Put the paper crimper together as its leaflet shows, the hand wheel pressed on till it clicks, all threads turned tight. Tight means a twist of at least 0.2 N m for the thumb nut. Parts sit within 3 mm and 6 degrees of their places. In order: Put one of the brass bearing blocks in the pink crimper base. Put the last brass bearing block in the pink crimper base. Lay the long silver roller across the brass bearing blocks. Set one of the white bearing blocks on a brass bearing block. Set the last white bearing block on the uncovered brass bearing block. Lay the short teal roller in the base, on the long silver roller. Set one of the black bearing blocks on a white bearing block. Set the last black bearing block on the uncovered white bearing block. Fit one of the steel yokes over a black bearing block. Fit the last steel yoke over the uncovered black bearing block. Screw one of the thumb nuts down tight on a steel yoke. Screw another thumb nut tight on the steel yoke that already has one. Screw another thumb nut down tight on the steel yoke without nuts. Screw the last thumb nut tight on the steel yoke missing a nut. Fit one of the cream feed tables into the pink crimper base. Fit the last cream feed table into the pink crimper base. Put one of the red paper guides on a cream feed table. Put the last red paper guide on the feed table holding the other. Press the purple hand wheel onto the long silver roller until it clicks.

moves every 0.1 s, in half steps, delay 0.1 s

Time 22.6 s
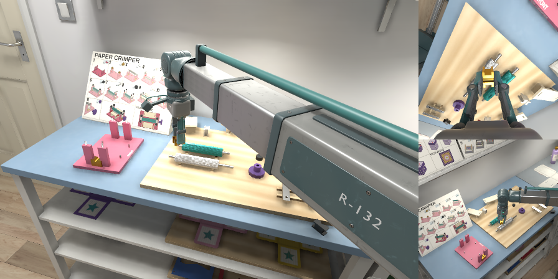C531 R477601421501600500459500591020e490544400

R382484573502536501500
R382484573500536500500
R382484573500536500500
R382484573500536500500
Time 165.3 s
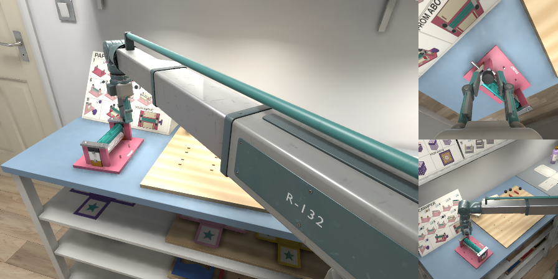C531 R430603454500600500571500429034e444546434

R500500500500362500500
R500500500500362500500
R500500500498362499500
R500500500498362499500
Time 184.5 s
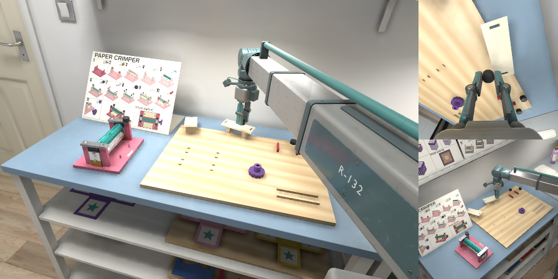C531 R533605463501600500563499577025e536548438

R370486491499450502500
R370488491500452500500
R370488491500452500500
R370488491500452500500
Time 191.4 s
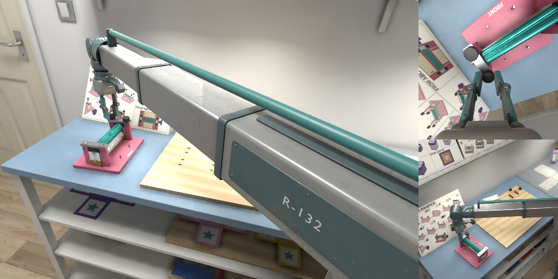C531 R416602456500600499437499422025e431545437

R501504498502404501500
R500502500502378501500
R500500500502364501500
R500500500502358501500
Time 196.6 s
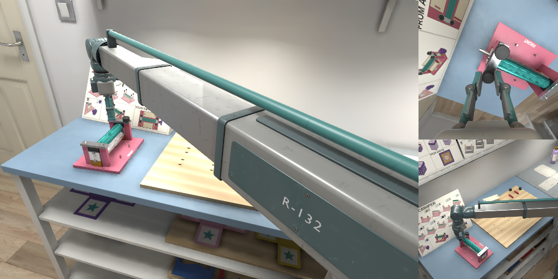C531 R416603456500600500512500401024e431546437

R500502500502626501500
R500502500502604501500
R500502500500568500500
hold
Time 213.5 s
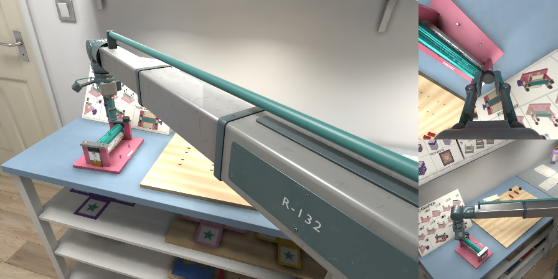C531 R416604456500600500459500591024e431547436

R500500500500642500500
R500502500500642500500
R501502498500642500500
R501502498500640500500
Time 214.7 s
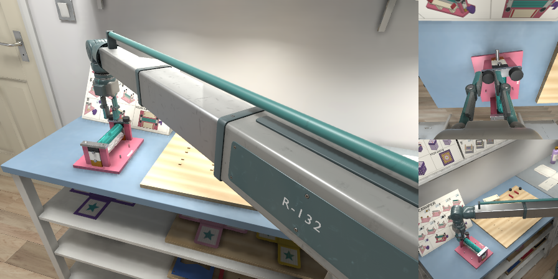C531 R416604456500600500590500457024e431547436

R501502498500642500500
R501502498500640500500
R501502498500638500500
R500502500500624500500
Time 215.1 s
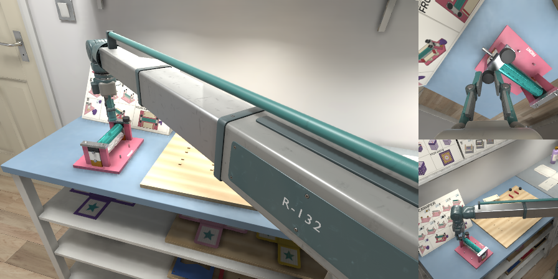C531 R416604456500600500532500405024e431547437

R500502500500602500500
R500502500500566500500
hold
hold
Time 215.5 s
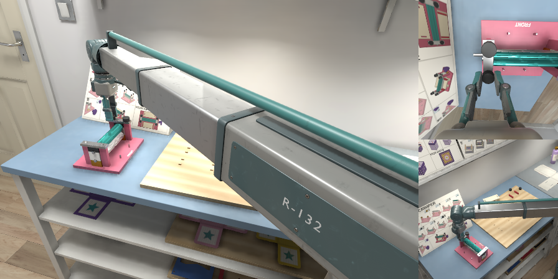C531 R416604456500600500488500401024e431547437

hold
hold
R500502500500536500500
R500502500500564500500
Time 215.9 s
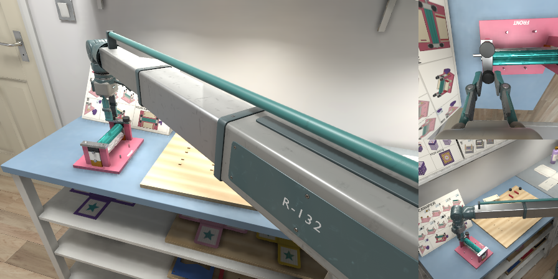C531 R416604456500600500482500402024e431547437

R500502500500562500500
R500502500500538500500
hold
hold
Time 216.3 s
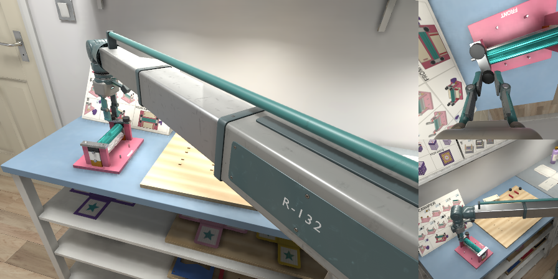C531 R416604456500600500456500410024e431547437

hold
hold
R500502500500522500500
R500502500500540500500
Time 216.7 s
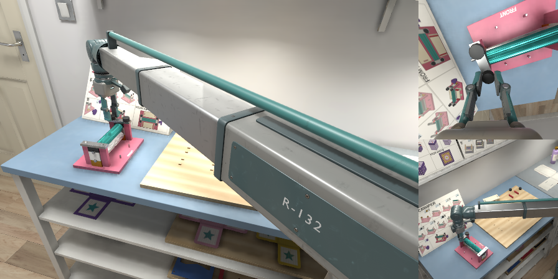C531 R416604456500600500453500412024e431547437

R500502500500538500500
R500502500500524500500
hold
hold
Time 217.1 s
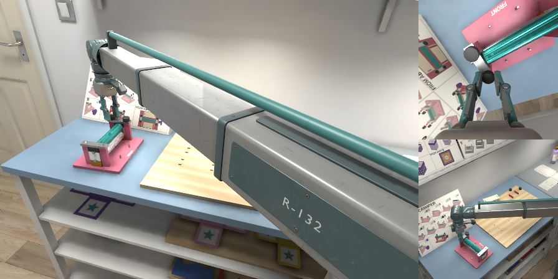C531 R416604456500600500440500420024e431547437

hold
hold
R500502500500500500510
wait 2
R500500500
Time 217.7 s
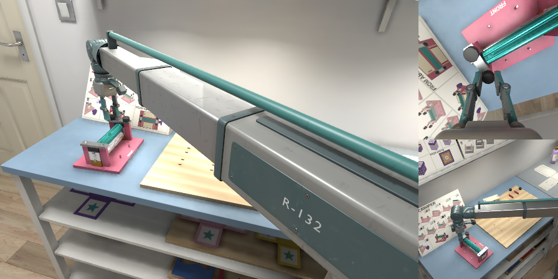C531 R416604456500600500439500421029e431547437

hold
hold
hold
hold
R500500500500476500500
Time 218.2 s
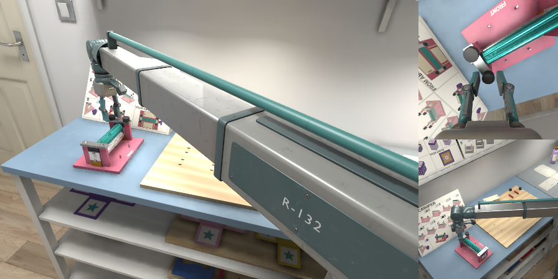C531 R416604456500600500439500421035e431547437

R500500500500448500500
R500500500500416500500
R500500500500394500500
R500500500500380500500
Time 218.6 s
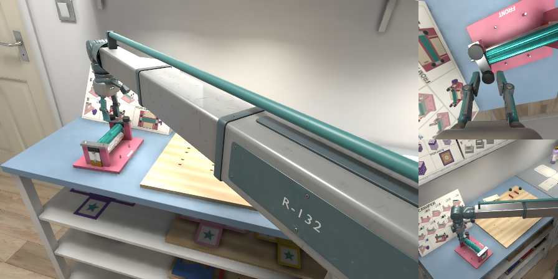C531 R416604456500600500459500409034e431547437

R500500500500374500500
R500500500500372500500
R500500500500372500500
R500500500500372500500
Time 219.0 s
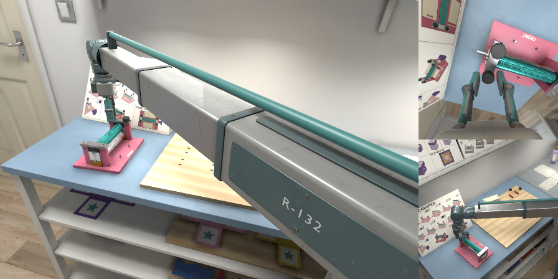C531 R416604456500600500536500407034e431547436

R500500500500374500500
R500500500500386500500
R500500500500406500500
R500500500500440500500
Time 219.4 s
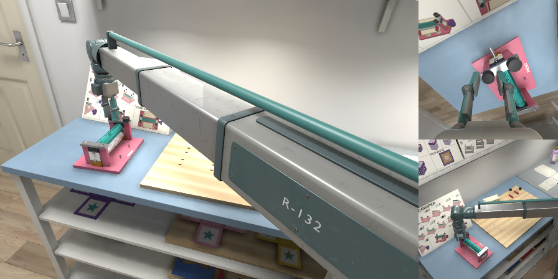C531 R416604456500600500584500446034e431547436

hold
hold
hold
hold
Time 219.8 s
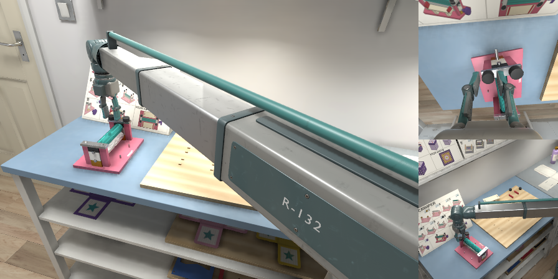C531 R416604456500600500595500470034e431547436

R500500500500500500479
hold
hold
hold
hold
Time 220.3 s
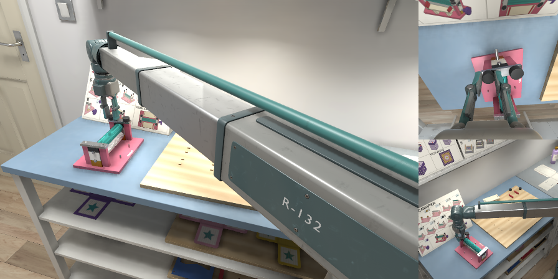C531 R416604456500600500595500470025e431547436

hold
hold
hold
R500500500500534500500
R500500500500564500500
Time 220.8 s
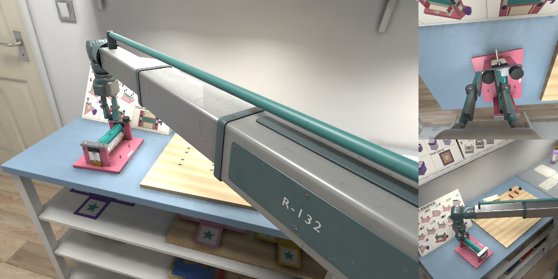C531 R416604456500600500595500469024e431547436

R500500500500564500500
hold
hold
hold
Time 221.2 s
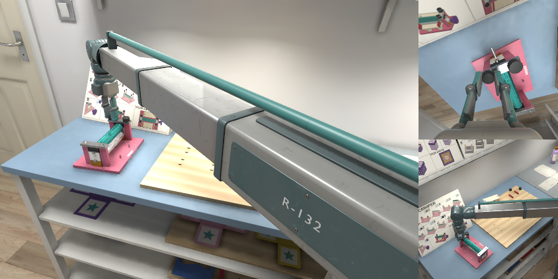C531 R416604456500600500582500443024e431547436

hold
hold
R500500500500502500514
hold
hold
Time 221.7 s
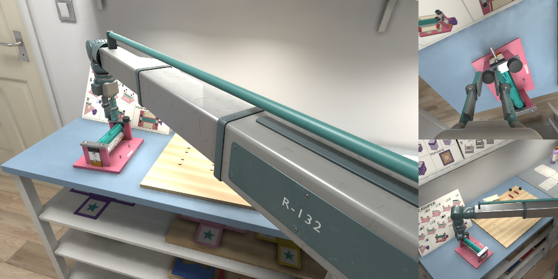C531 R416604456500600500582500442026e431547436

hold
hold
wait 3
R507468500500498500500
R522440500500496500506
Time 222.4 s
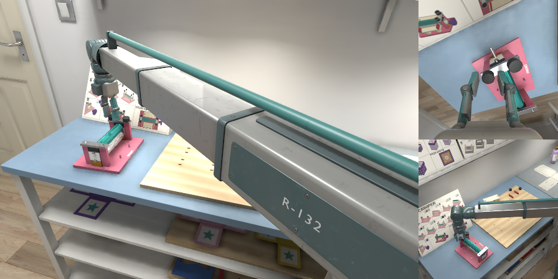C531 R416604456500600500581500442038e431546436

R557432501500486500500
R594448502500476500500
R625476503500468500500
R639498503500464500500
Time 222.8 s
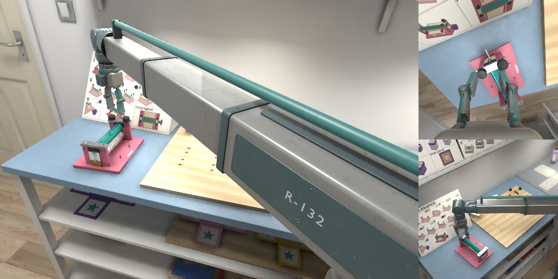C531 R426594457500600500586500449044e443538436

R642510503500462500500
R644516504500462500500
R644516504498462499500
R644518504499462497500
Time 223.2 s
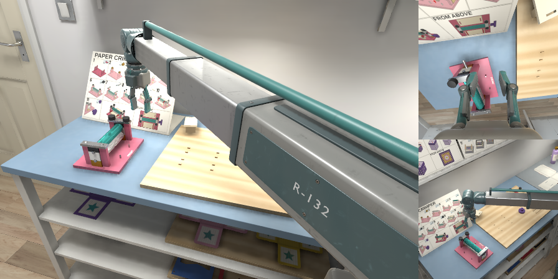C531 R449595457500600500595501469044e465540435

R644516504501462498500
R644518504501464498500
R646516503500464500500
R645516502500462500500
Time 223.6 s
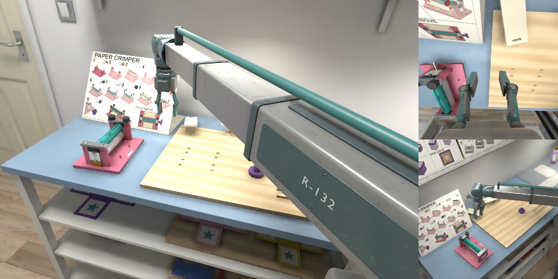C531 R473598457500600500600500490044e487542434

R644516504500462500500
R644516504500462500500
R644518504499462497500
R645518505499462497500
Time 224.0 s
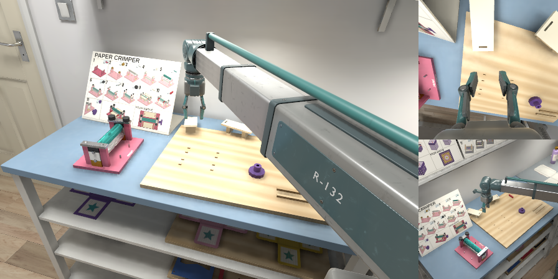C531 R498601458499600500599501512044e508545434

R644518504501462498500
R644516504500464500500
R645516502500464500500
R645516502500462500500
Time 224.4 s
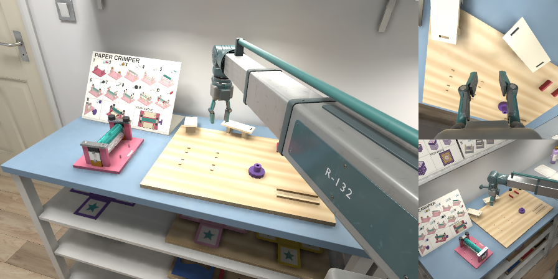C531 R522604458500600500594500533044e530547434

R645518502500462500500
R644518504501462498500
R645516505499462497500
R645516505499462497500
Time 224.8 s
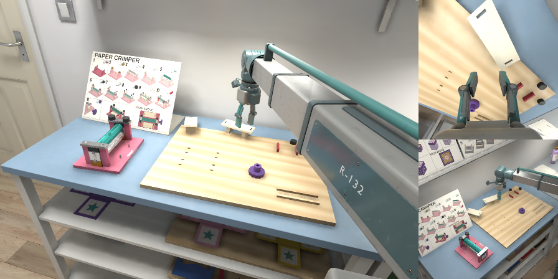C531 R546607459499600500585500553044e551550434

R644516504500462500500
R644518504500462500500
R642518503500464500500
R638516502501464498500
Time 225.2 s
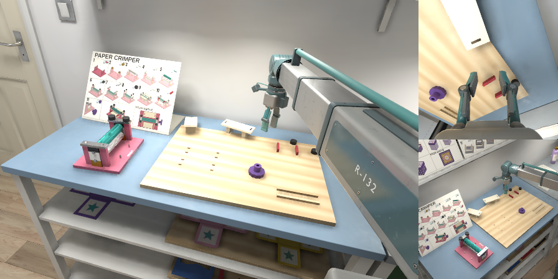C531 R570609459499600500571500570044e572552434

R620514503501468498500
R597510502501474498500
R561506502
R531504501
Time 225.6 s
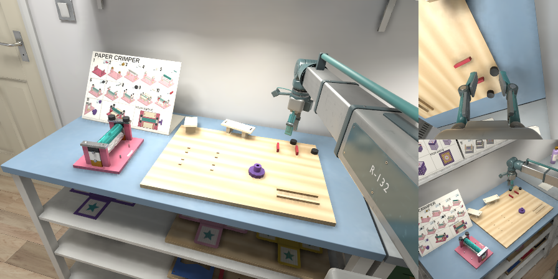C531 R589612459500600500558500582044e587554434

hold
hold
hold
R501522503
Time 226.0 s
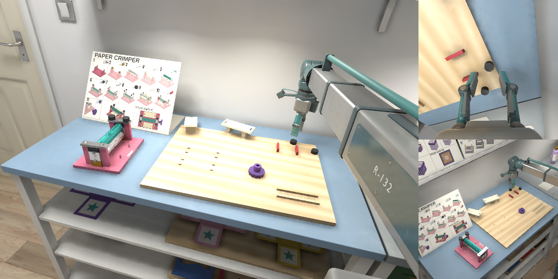C531 R591612459500600501557500582044e588554434

R501544506
R501558506
R501558503
R500542500
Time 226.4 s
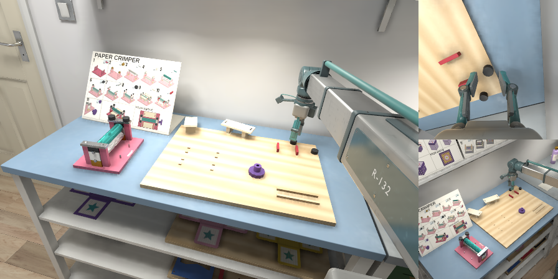C531 R592620460500600500557500582044e588561435

R500526500
hold
hold
hold
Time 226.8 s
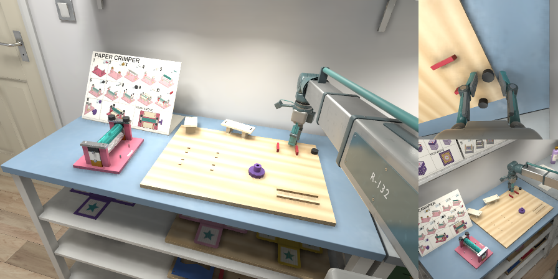C531 R592623460500600501557500582044e588564435

R500500500500498500460
R500500500500498500460
R500500500500500500460
R500500500500500500460
R500500500500500500469
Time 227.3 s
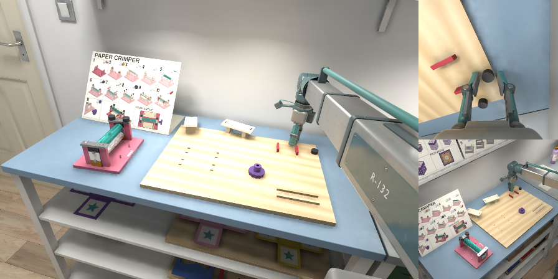C531 R592623460500600501556500583026e588564435

hold
hold
hold
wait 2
R496470499
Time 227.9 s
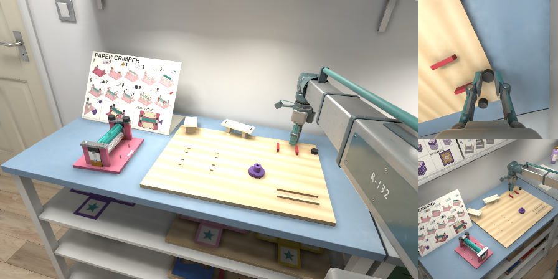C531 R592623460500600501556499583025e588564435

R488440497500496500500
R460418488500486500500
R431420478500474500500
R402440471498462499500
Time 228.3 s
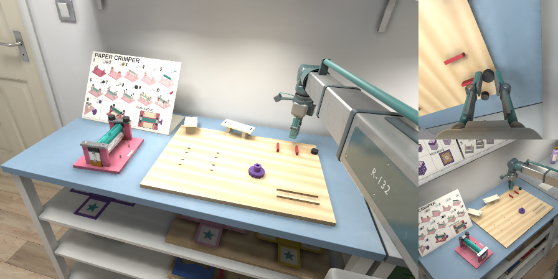C531 R586612459500600501551499586025e583554433

R385462467498456499500
R377480465499452502500
R376486464499452502500
R376488464499452502500
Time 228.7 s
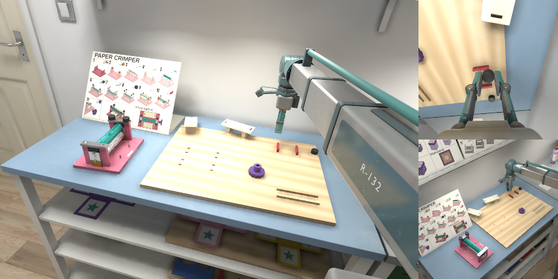C531 R567607453500600500527500596025e566550428

R374488462500452500500
R374488462500452500500
R374488462502452501500
R376488464501452503500
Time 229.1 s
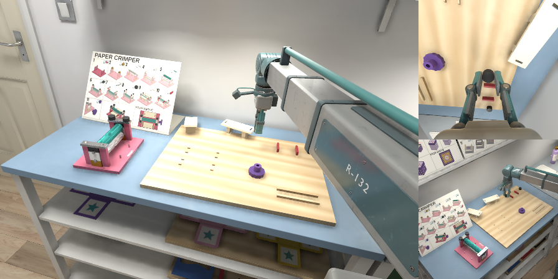C531 R546605447501600500499500600025e548548422

R374488465499452502500
R373488464499452502500
R373488464500452500500
R374488462500452500500
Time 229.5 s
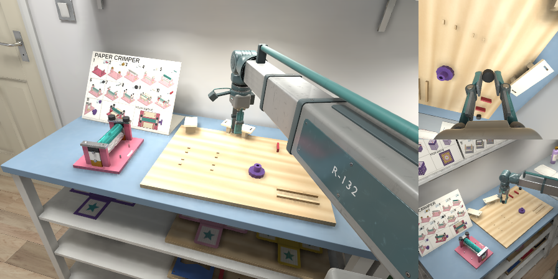C531 R525603441500600500472500596025e530546417

R374488462500452500500
R374488462499452502500
R376488464499452502500
R376488464499452502500
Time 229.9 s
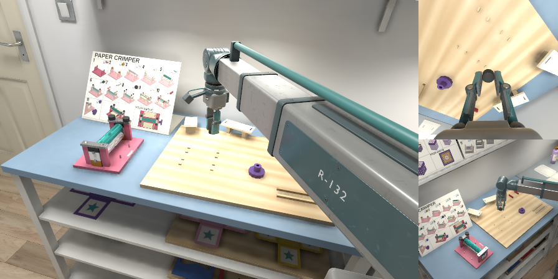C531 R504601435500600500446500584025e512544412

R376488464500452500500
R374488462500452500500
R374486462502452501500
R374486462501452503500
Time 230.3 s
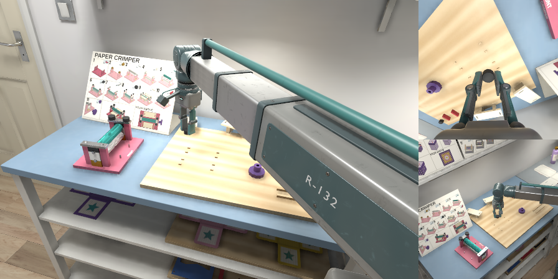C531 R483599429500600500425500566025e493543407

R376488464499452502500
R374488465499452502500
R373488464499452502500
R374488462500452500500
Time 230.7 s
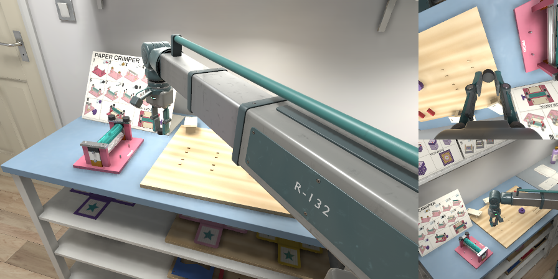C531 R462597424500600500410500543025e475541402

R374488462500452500500
R374488462500452500500
R376490464499452502500
R377494465499452502500
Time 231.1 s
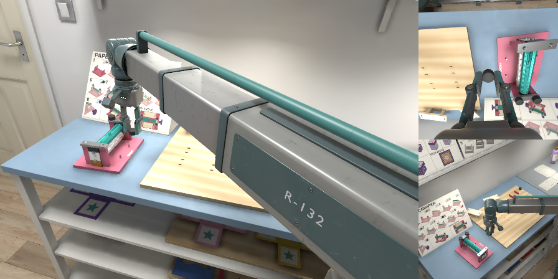C531 R441595418500600500401500516025e456539398

R383504466499454502500
R408524473500464500500
R438542481500478500500
R471538490
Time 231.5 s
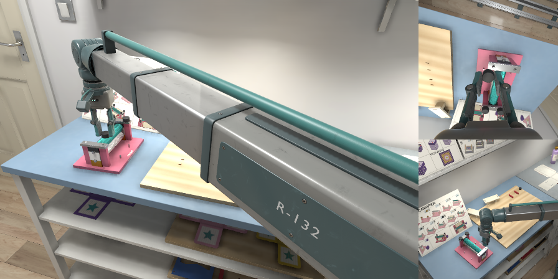C531 R425597413500600500400500496025e443540395

R489522495499496502500
hold
R500502500
hold
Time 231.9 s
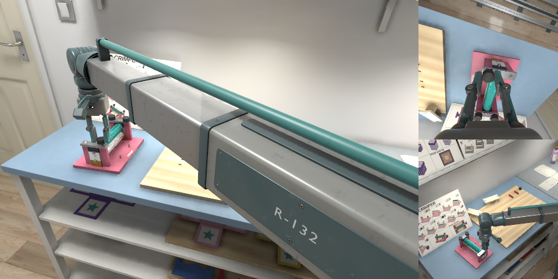C531 R423601412499600499400499493025e440544394

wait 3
R502502501
R502506501
R502510501
R500508500
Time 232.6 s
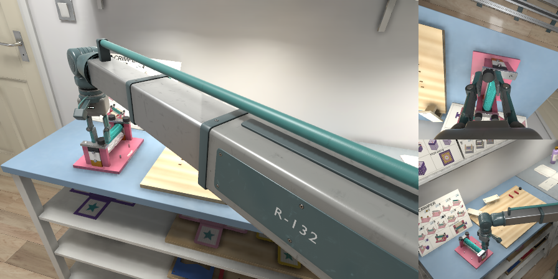C531 R423601413499600499400499493025e440545395

hold
hold
R500500500500526500500
R500500500500556500500
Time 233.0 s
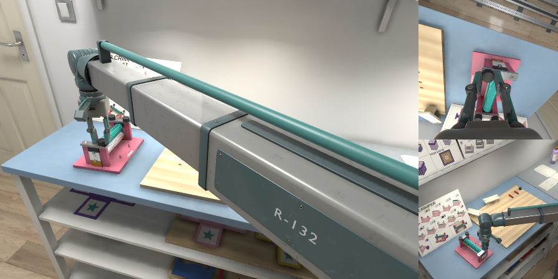C531 R423602413499600499400499493025e440545395

R500502500500592500500
R500502500500618500500
R500502500500632500500
R501502498500640500500
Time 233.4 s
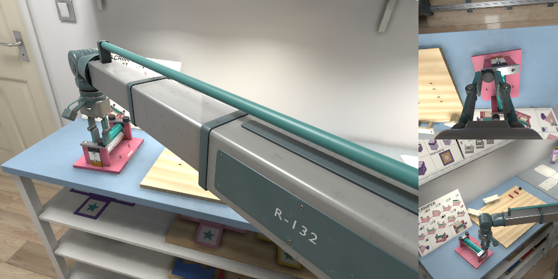C531 R423602412499600500410499544025e441545394

R501502498500642500500
R501502498500642500500
R501502498500642500500
R501502498500642500500
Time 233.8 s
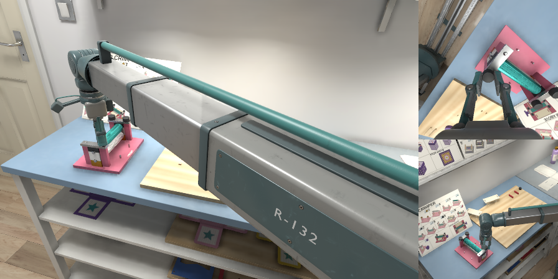C531 R423602412499600501469499595025e441545394

R501502498500642500500
R500502500500642500500
R500502500500642500500
R498502499500642500500
